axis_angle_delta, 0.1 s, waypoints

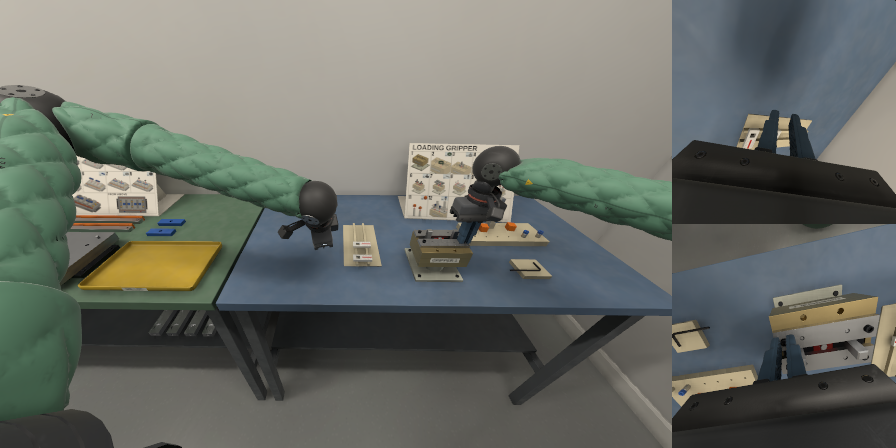R 702 -220 128, -1 0 -100, -26 97 0, 9. L 628 173 114, 49 11 -87, 79 38 49, 15. Base. Camera 148 19 526, 79 19 -58, 23 -97 0

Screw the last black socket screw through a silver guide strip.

right position: 0.0 0.0 0.0; rotation: -0.01 0.00 -1.00 48.7; gripper: 0.0
left position: 0.0 -0.1 0.0; rotation: -0.16 -0.98 -0.09 0.1
base: 0.0 0.1 0.0
